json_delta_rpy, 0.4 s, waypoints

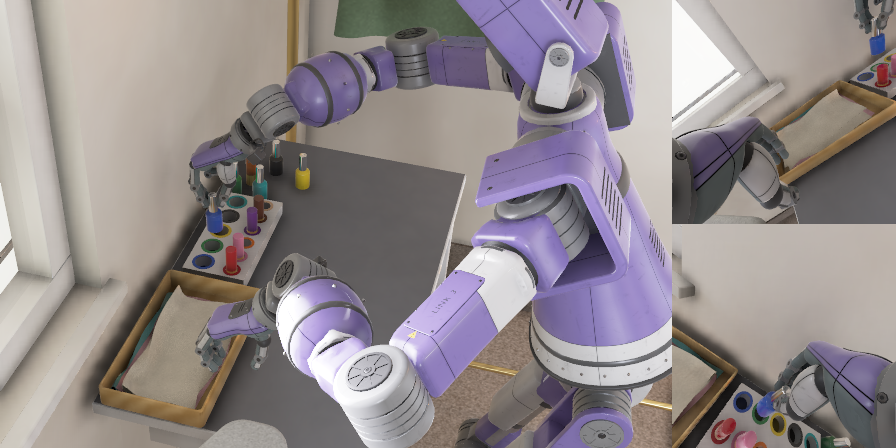R 593 -106 151, -1 0 -100, 100 0 -1, 7, tips 15 36 124, 24 59 125, 6 57 125, -10 42 56. L 441 215 118, 1 0 -100, -100 0 -1, 42, tips 15 -18 124, 21 -75 125, 4 -75 125, -12 -76 122. Base. Camera 66 1254 1281, 17 -76 -63, -97 -25 4

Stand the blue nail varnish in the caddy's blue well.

{"right": {"position": {"x": 11.4, "y": 31.3, "z": -32.0}, "rotation": {"roll": 0.1, "pitch": -0.3, "yaw": 0.0}, "grip": 0.00, "thumb": {"thumb_x": -0.2, "thumb_y": 11.0, "thumb_z": -3.0}, "index": {"index_x": -1.0, "index_y": -7.1, "index_z": -2.0}, "middle": {"middle_x": -0.6, "middle_y": -5.3, "middle_z": -2.1}, "ring": {"ring_x": -1.0, "ring_y": 1.0, "ring_z": -1.0}}, "left": {"position": {"x": 0.6, "y": 0.4, "z": 0.0}, "rotation": {"roll": 0.2, "pitch": -0.6, "yaw": 0.0}, "grip": 0.45, "thumb": {"thumb_x": 0.4, "thumb_y": 0.3, "thumb_z": 0.7}, "index": {"index_x": 0.0, "index_y": -0.1, "index_z": 0.8}, "middle": {"middle_x": 0.0, "middle_y": 0.2, "middle_z": 0.0}, "ring": {"ring_x": 0.1, "ring_y": 0.4, "ring_z": -0.1}}, "base": {"forward": -0.1, "left": -0.2, "turn_left": 0.0}}
